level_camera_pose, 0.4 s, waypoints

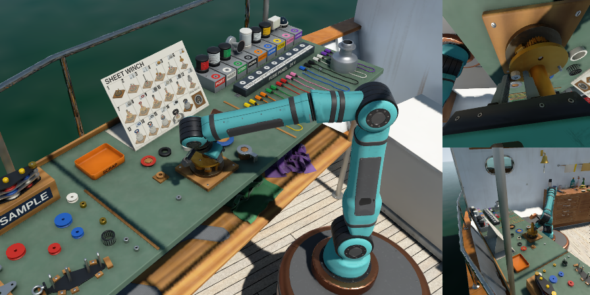R -23 1079 1239, 30 85 43, -82 0 57, 29. Base. Camera 1168, 0 64 77, 100 0 0
R494770560530585543418500557029 B500500500

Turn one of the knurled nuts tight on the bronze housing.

R495770560499585553400500499028
